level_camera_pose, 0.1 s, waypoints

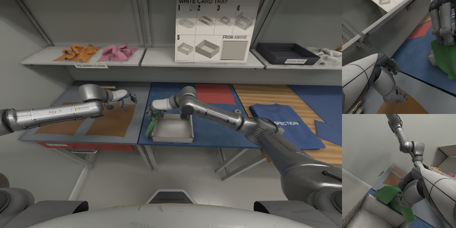R -97 499 384, -37 93 1, -93 -37 4, 0, tips 18 44 133, 25 59 135, 6 62 136, -11 55 131. L -251 509 490, 10 99 14, -56 17 -81, 64, tips 12 -11 134, 25 -91 135, 7 -91 135, -11 -91 131. Base. Head 0 50. Camera 630, 0 77 64, 100 0 0
R476625346463593501407463504000t500500500i500500500m500500500r500500500 L437627373510599514444517419064t500500500i500500500m500500500r500500500 B500500500 E500500

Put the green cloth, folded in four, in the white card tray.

R482628346463593501407463503000t503527487i496484493m500488495 L437627373510599514444517419063 E505499
